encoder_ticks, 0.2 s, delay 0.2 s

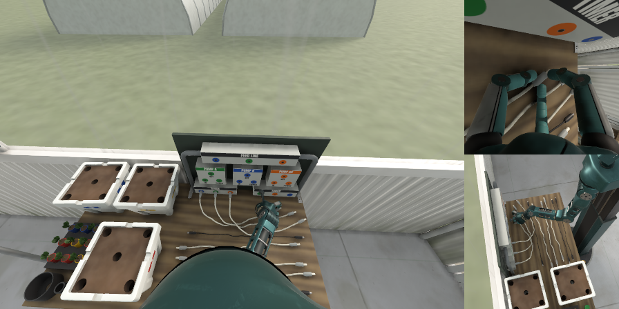R joints 35 3 82 24 -51 66, 448 -276 780, 30 -64 -70, -64 -69 35, 23, tips 0 -18 152, 18 10 152, -17 10 152. Torso joints 730. Base. Camera 107 -7 1624, 67 -7 -74, -10 -100 0
2444,2080,2981,2325,1463,2805,23,0,-18,152,18,10,152,-17,10,152,730,0,0,2048

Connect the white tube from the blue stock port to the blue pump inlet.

2444,2082,2970,2328,1467,2801,1,0,4,146,18,10,153,3,-1,143,730,0,0,2048
